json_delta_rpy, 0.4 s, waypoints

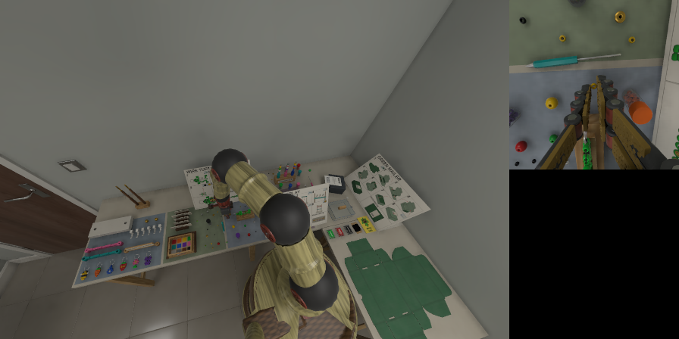R 526 186 39, 0 1 -100, 99 -12 0, 8. Base. Camera 52 171 1109, 57 -21 -79, -33 -94 0

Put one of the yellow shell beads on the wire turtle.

{"arm": {"position": {"x": -9.7, "y": -37.9, "z": 77.5}, "rotation": {"roll": -0.4, "pitch": 0.2, "yaw": 0.0}, "grip": 0.04}, "base": {"forward": -0.2, "left": -0.4, "turn_left": 0.0}}
